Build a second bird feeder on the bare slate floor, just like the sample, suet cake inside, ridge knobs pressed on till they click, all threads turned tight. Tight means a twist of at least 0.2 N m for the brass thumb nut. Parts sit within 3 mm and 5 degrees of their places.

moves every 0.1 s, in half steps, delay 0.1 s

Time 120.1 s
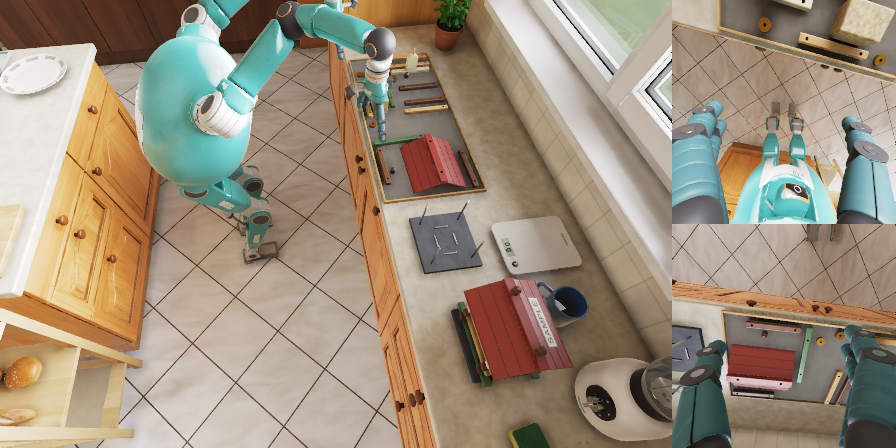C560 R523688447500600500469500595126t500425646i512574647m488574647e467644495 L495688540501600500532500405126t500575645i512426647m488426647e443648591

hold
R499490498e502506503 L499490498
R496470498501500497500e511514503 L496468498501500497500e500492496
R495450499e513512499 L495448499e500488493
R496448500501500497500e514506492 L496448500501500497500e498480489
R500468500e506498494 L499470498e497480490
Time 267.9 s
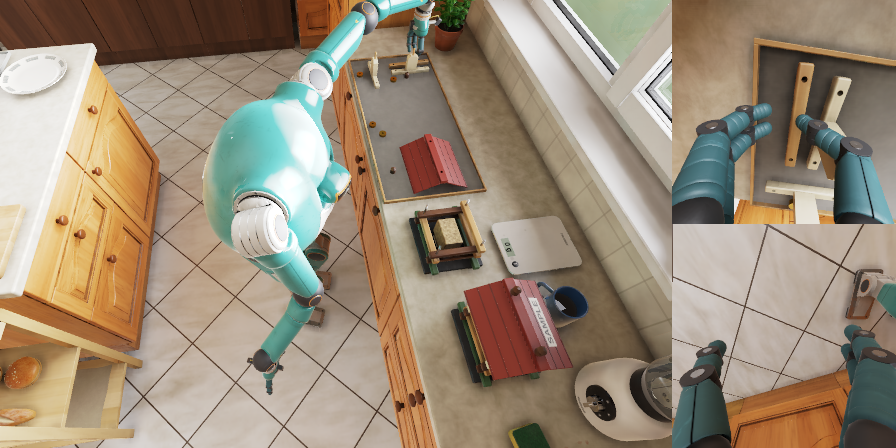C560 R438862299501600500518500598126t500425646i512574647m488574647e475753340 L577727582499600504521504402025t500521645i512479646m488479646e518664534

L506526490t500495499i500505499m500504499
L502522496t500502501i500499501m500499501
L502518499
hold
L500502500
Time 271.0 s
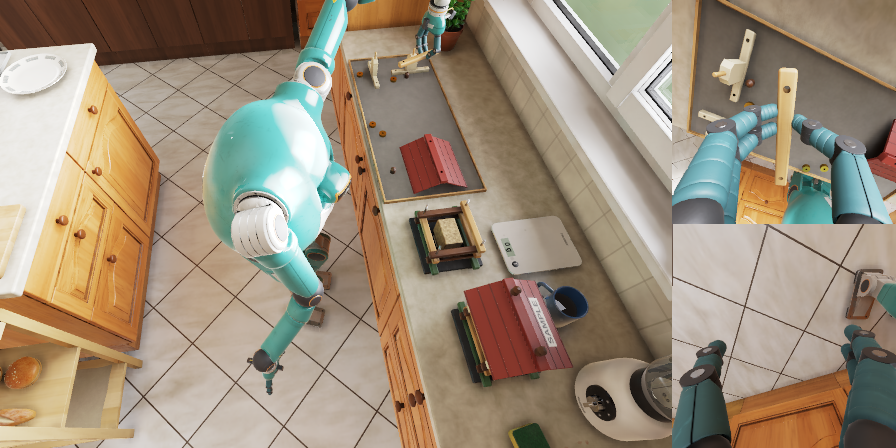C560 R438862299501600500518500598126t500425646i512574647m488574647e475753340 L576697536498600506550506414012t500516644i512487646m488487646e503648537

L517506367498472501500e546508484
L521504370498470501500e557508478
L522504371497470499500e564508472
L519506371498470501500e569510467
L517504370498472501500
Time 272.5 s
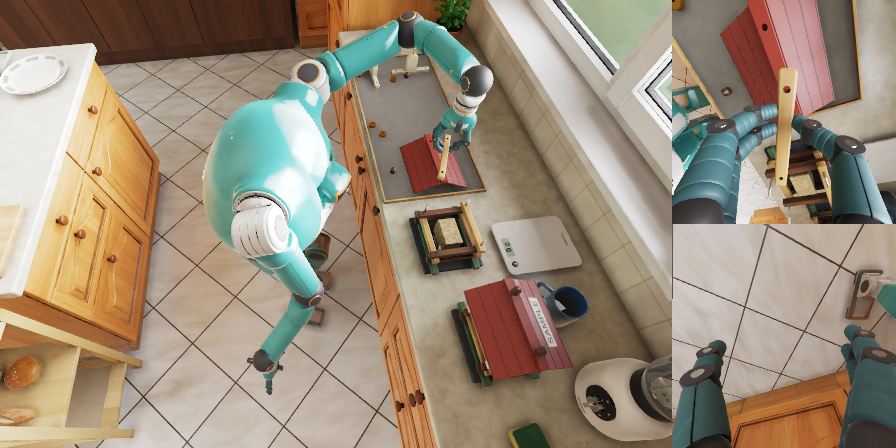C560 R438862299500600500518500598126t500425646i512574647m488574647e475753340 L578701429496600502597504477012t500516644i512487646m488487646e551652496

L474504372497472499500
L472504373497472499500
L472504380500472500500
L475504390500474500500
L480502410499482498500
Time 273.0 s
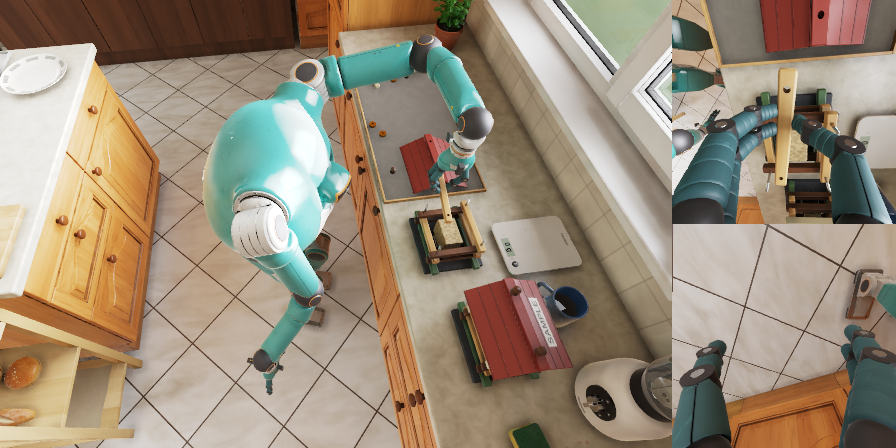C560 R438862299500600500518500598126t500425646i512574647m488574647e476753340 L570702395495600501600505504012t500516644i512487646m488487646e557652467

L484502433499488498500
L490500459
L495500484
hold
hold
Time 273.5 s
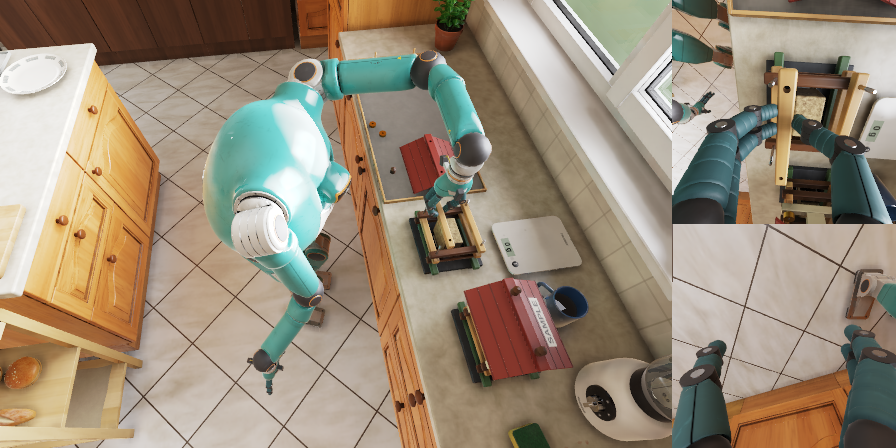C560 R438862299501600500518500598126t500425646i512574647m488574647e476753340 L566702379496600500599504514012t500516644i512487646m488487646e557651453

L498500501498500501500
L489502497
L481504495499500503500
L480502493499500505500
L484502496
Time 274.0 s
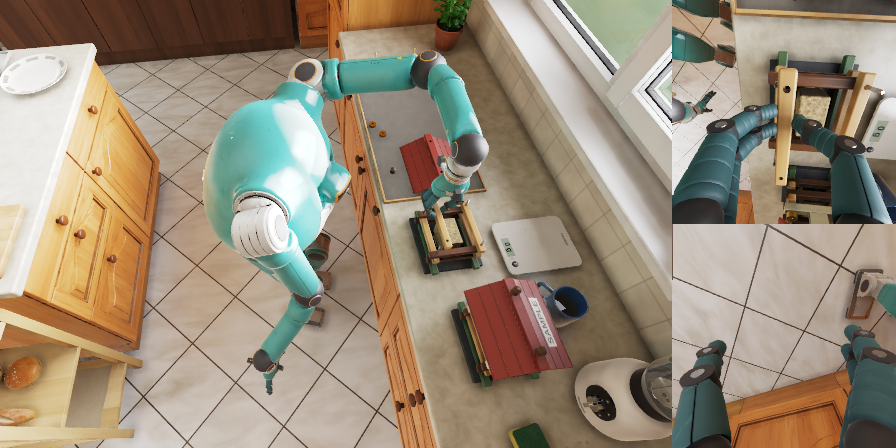C560 R438862299501600500518500598126t500425646i512574647m488574647e475753340 L564703379495600499599505514012t500516644i512487646m488487646e557652453

L492504498
L497504499
L500506500
L500508500
L500510500
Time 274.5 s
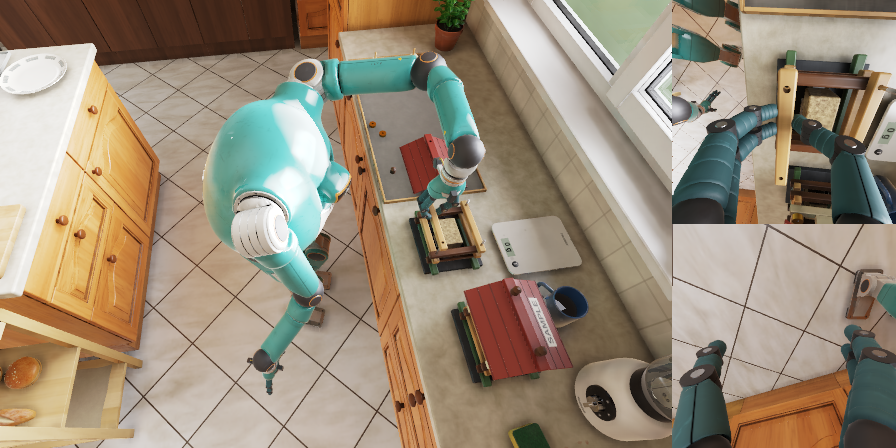C560 R438862299501600500518500598126t500425646i512574647m488574647e475753340 L562704378493600499599507514012t500516644i512487646m488487646e557653453

L500510500
hold
L500502500
hold
hold
L500522500
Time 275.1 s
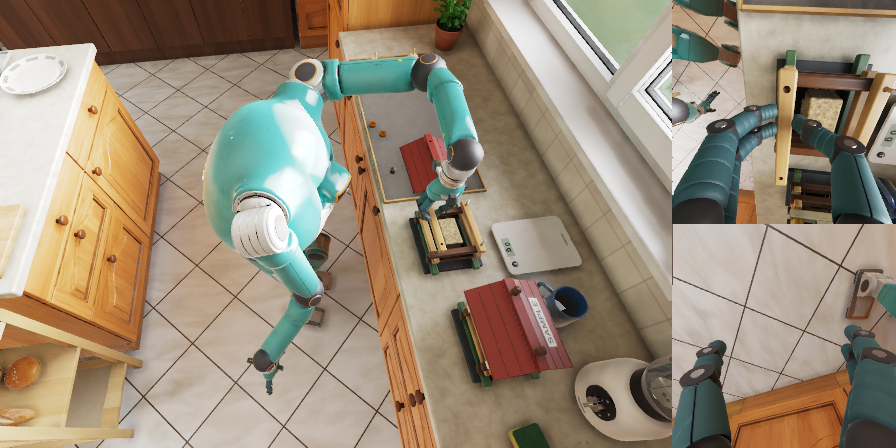C560 R438862299501600500518500598126t500425646i512574647m488574647e475753340 L562706378493600499599507514012t500516644i512487646m488487646e557654453

L500544500
L498550501
L500538500
L500520500
L499506498
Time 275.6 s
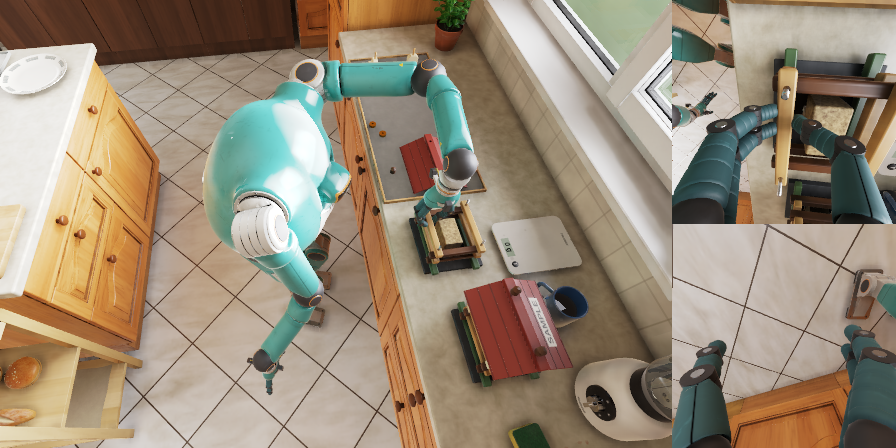C560 R438862299501600500518500598126t500425646i512574647m488574647e476753340 L562715378493600499599507514012t500516644i512487646m488487646e558658453

hold
L500500500502498499500
hold
L500500500500500500500
Lt500482492i500514494m500514494
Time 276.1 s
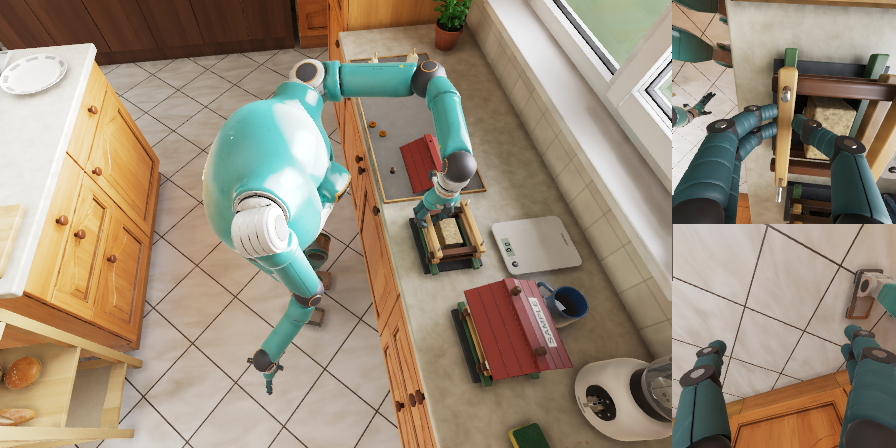C560 R438862299501600500518500598126t500425646i512574647m488574647e476753340 L562716378494600499599506514012t500516644i512487646m488487646e558659453

Lt500494498i500505498m500505498
Lt500501500i500499500m500499500
Lt500502500i500498500m500498500
Lt500503500i500497500m500497500
Lt500504500i500496500m500496500
Lt500506500i500494500m500494500
Lt500503500
Lt500502500
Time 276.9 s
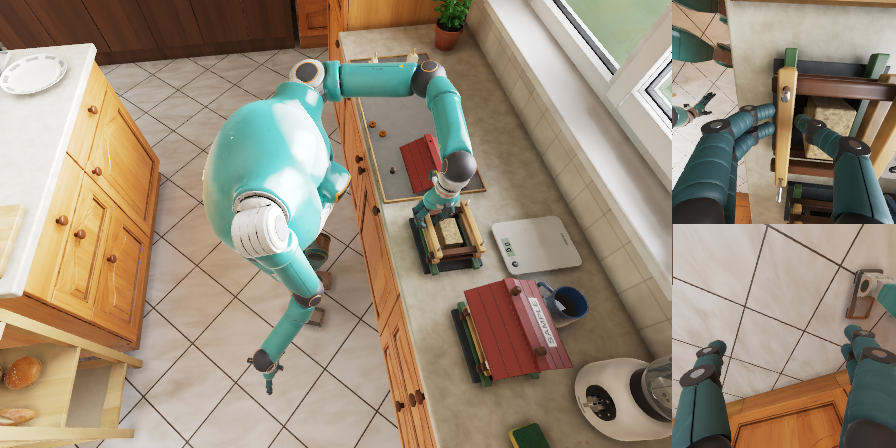C560 R438862299501600500518500598126t500425646i512574647m488574647e475753340 L562716378494600499599506514023t500521645i512481647m488481646e558659453

Li500498500m500498500
L500496500
L500474500
L502450503t500500501
L509430523
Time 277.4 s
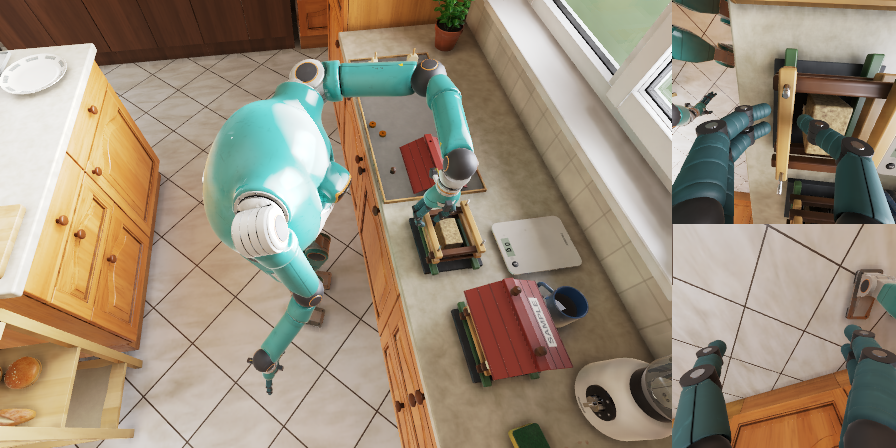C560 R438862299501600500518500598126t500425646i512574647m488574647e475753340 L562712378494600499599506514028t500523645i512478647m488478646e558658453

L517426548
L524444581
L533474608e494484596
L537494619
L536500620
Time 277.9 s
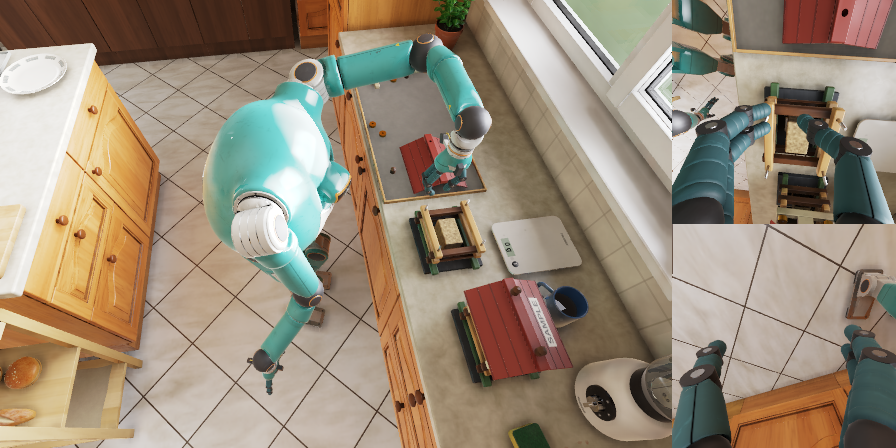C560 R438862299501600500518500598126t500425646i512574647m488574647e475753340 L568699398494600499599506514028t500523646i512478647m488477646e557650468

L531502621
L529500622
L525502622500502500500
L523502623
L522502624502500499500
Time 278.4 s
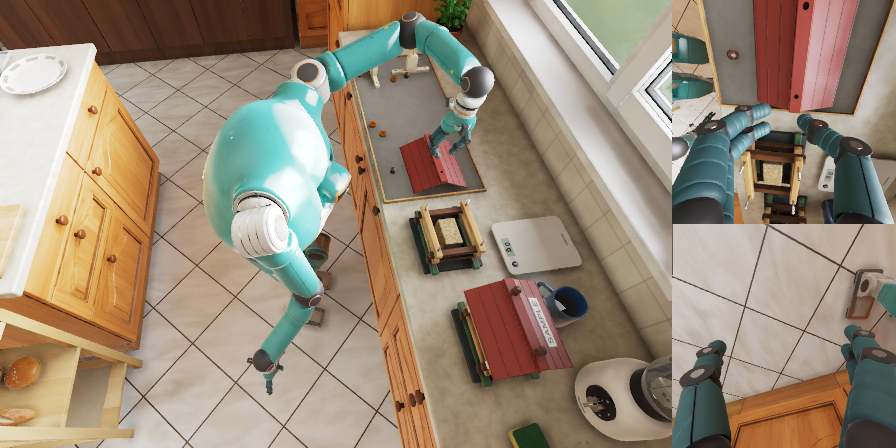C560 R438862299501600500518500598126t500425646i512574647m488574647e475753340 L577699431494600498599506514028t500523646i512478647m488477646e550651496

L521500622
L519502623
L517502624e442494564
L508502625
L497500625
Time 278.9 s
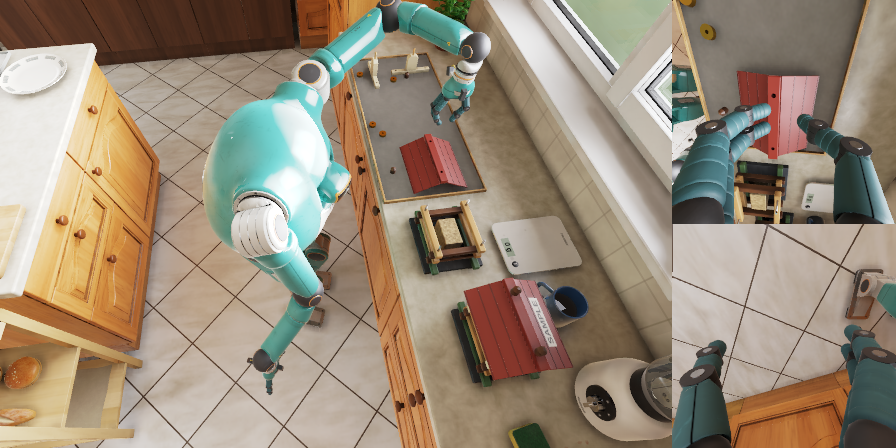C560 R439862299501600500518500598126t500425646i512574647m488574647e475752340 L582699465494600499599506514028t500523646i512478647m488477646e536652517

L480502621
L465500618499502498500
L455500617
L449500615502500499500
L450500613
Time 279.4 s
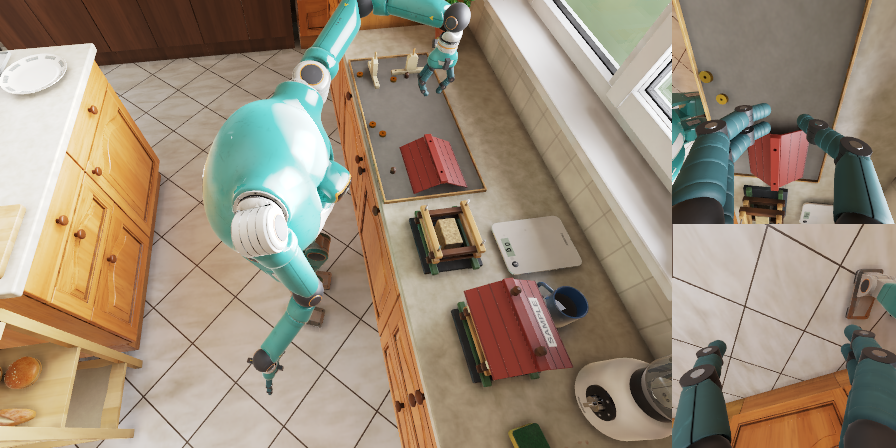C560 R438862299501600500518500598126t500425646i512574647m488574647e475752340 L575700498495600498599505513028t500523646i512478647m488477646e515649533

L450500613
L447500615
L443502612
L438502608e422488506
L433500604
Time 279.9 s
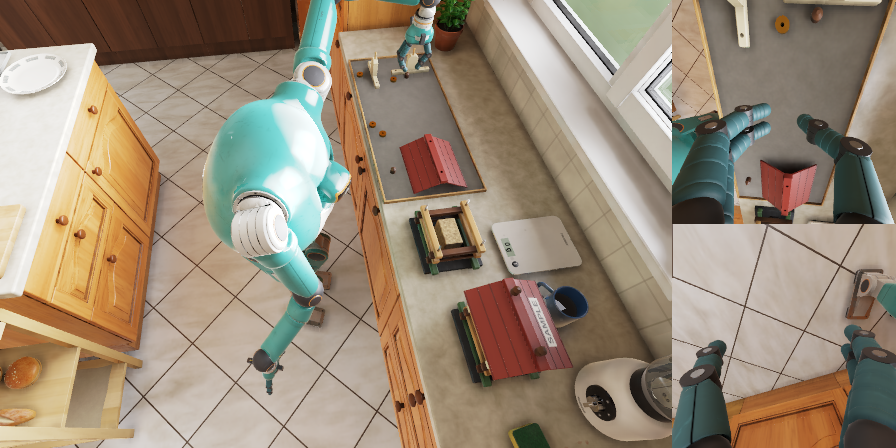C560 R438862299501600500518500598126t500425646i512574647m488574647e475752340 L561700529495600499599505513028t500523646i512478647m488477646e492644539

L427500601500502500500
L420500598
L423502587502500499500
L433500576e449496495
L448500558e464502498
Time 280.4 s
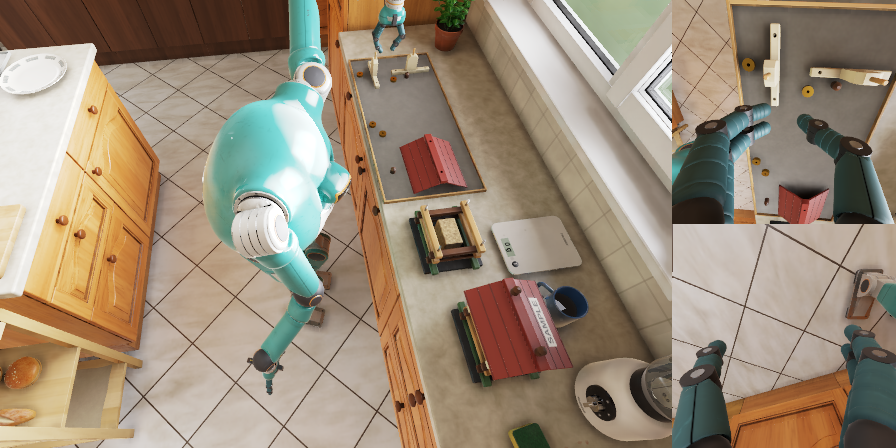C560 R438862299501600500518500598126t500425646i512574647m488574647e476753340 L541700555495600499599505513028t500523646i512478647m488477646e472640538

L464500542
L481502523
hold
hold
hold
L502522499
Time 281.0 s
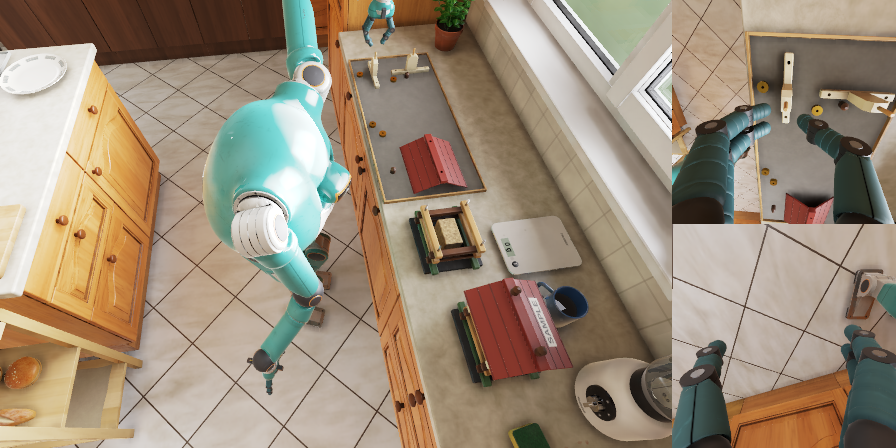C560 R438862299501600500518500598126t500425646i512574647m488574647e475753340 L534701562495600499599505513028t500523646i512478647m488477646e467641538

L501544497
L500556496
L500560496
L501562497
L501562497
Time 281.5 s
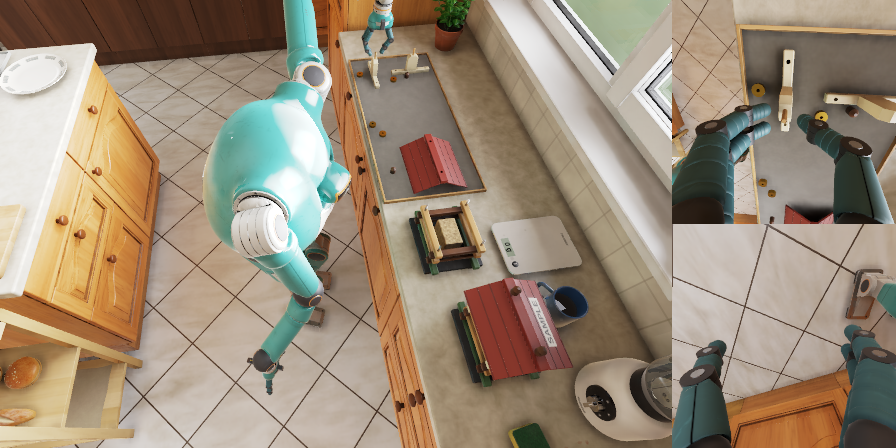C560 R438862299501600500518500598126t500425646i512574647m488574647e475753340 L534712562495600499599505513028t500523646i512478647m488477646e468641538

L499556498e507510505
L499550498
L500536500
L500524500
L500512500
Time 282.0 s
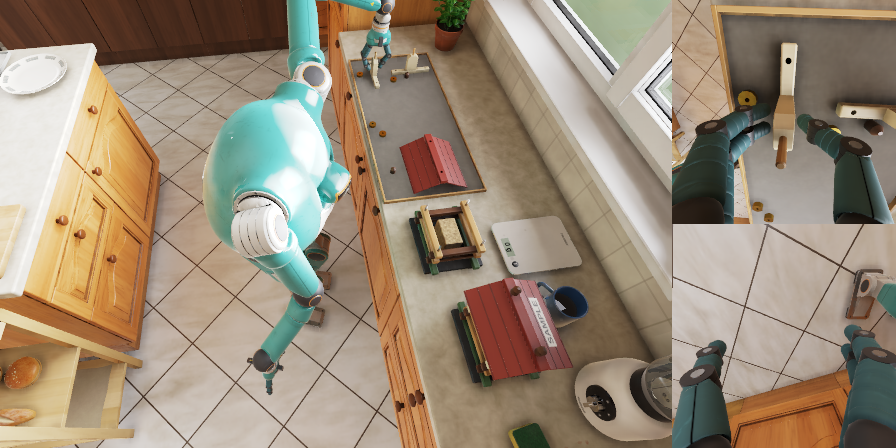C560 R438862299501600500518500598126t500425646i512574647m488574647e475753340 L534726561495600499599505512028t500523646i512478647m488477646e471643539

hold
L500500500
hold
Lt500495500i500504500m500504500
Lt500494500i500505500m500505500
Lt500494500i500505500
Lt500494500i500505500m500505500
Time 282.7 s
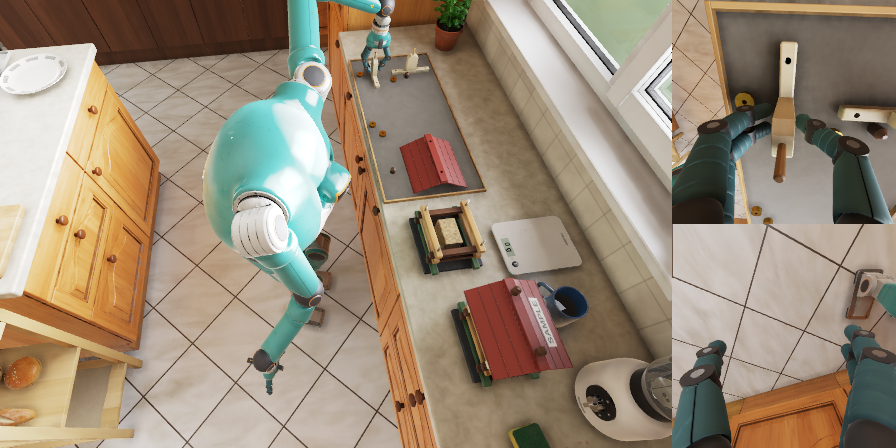C560 R438862299501600500518500598126t500425646i512574647m488574647e475753340 L534727561495600499599505512022t500520646i512480647m488480646e471643539

Lt500494500i500505500m500505500
Lt500499500i500505500m500505500
Lt500494498i500504499m500503499
Lt500484493i500510496m500509496
Lt500475487i500516492m500515493
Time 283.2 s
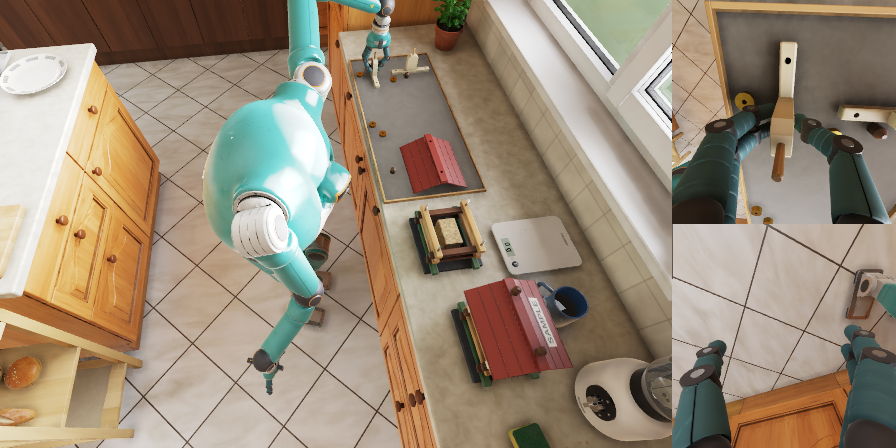C560 R438862299501600500518500598126t500425646i512574647m488574647e475753340 L534727561495600499599505512015t500517647i512484647m488485647e471643539

Lt500474486i500519491m500518492
L501496497i500520491m500519492
L502480496
L508462490
L527452470500506500500
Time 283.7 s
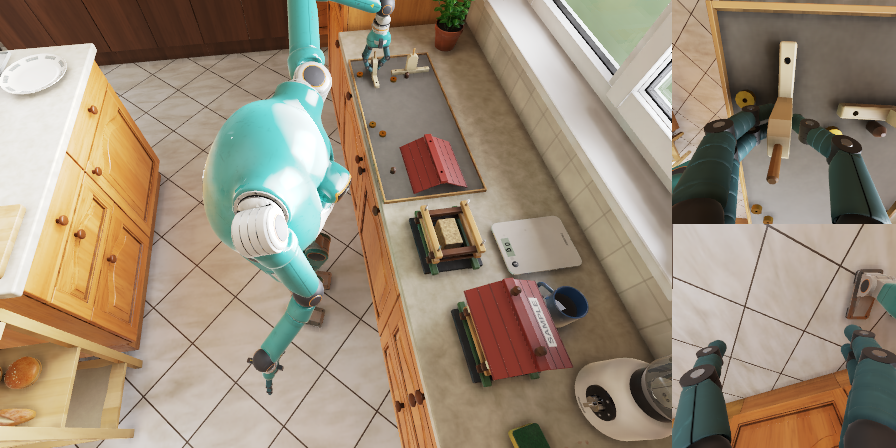C560 R438862299501600500518500598126t500425646i512574647m488574647e475753340 L535726561495600499599505512012t500514645i512485646m488485646e471642539

L548450447500516500500
L566452427500524500500
L578456415500528500500e551514507
L581460409500530500500
L579462405500530500500
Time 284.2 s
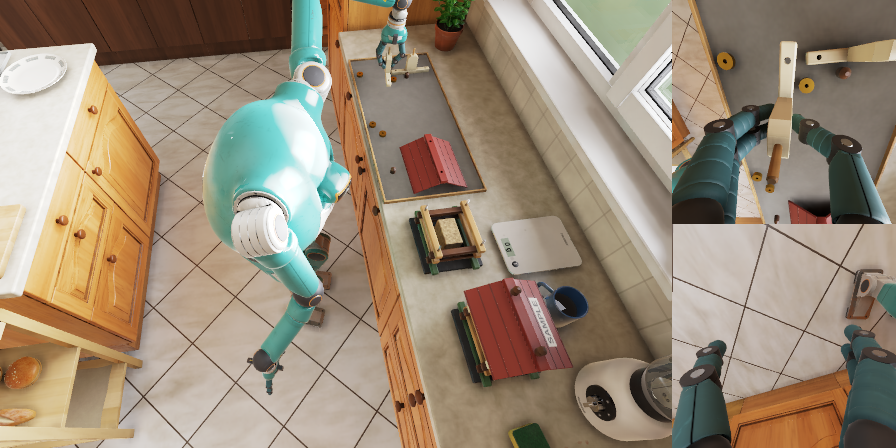C560 R438862299500600500518500598126t500425646i512574647m488574647e476753340 L548713546496600501600504497012t500514645i512485646m488485646e477643539

L572466402498530501500
L568470395498530501500
L561476390500530500500
L556480386500530500500
L552482384499532498500
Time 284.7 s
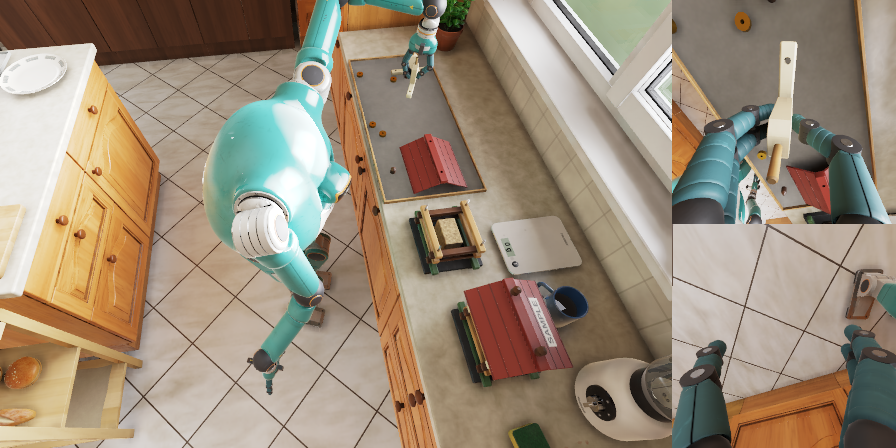C560 R438862299500600500518500598126t500425646i512574647m488574647e476753340 L567704518495600502595505469012t500514645i512485646m488485646e498647538

L552484384499532498500e589506466
L550484383498530501500
L547482382498530501500
L536486379500530500500
L525484376499530498500
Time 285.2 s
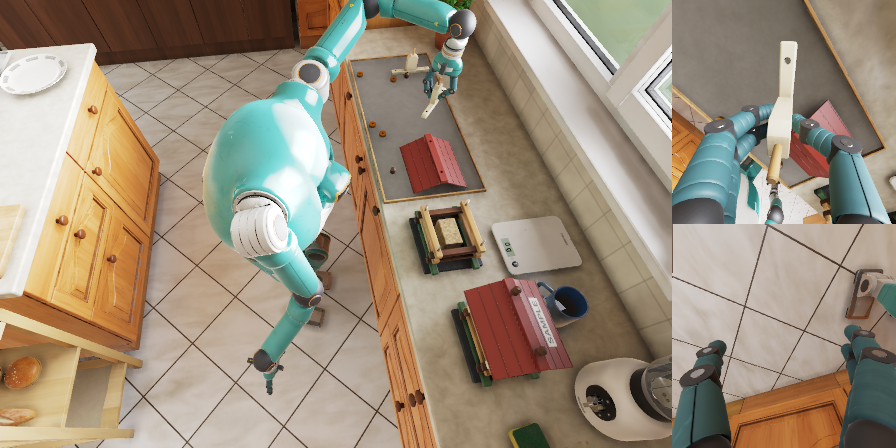C560 R438862299500600500518500598126t500425646i512574647m488574647e475752340 L580699486496600503582505443012t500514645i512485646m488485646e523649528

L510488374500530500500e571496435
L498488374500530500500e563492433
L491490373500530500500e558492429
L486490374497530499500
L486492374497530499500
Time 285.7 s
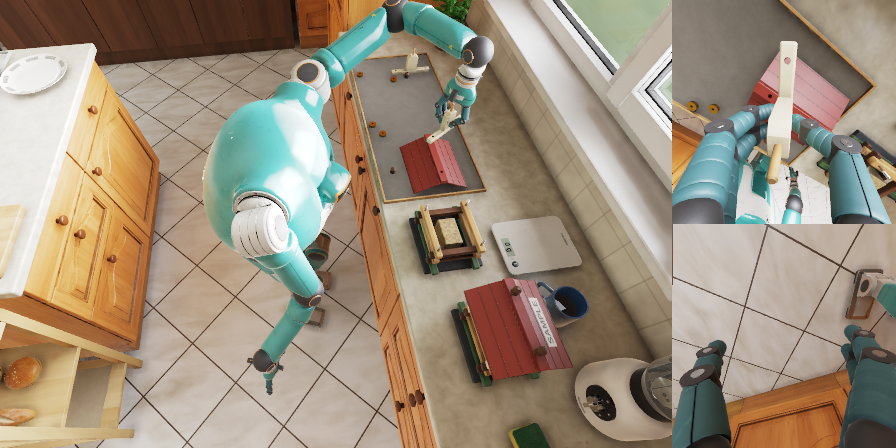C560 R439862299501600500518500598126t500425646i512574647m488574647e476752340 L582696451497600504562505422012t500514645i512485646m488485646e541648509

L488492373500530500500
L490494372500530500500
L493498372498530501500
L495502373497530499500
L496504375499530498500
